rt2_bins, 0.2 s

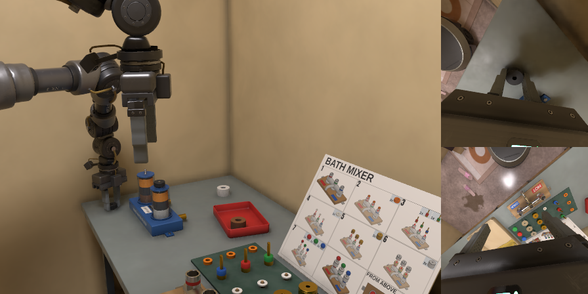R 525 -50 427, 0 0 -100, 0 100 0, 110. L 288 686 16, 0 0 -100, 64 77 0, 33. Base. Camera 630 -770 623, 2 96 -27, 100 -3 -2

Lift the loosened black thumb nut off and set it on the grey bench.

0 128 128 128 128 128 128 0 128 128 128 128 128 128 149 128 128 128
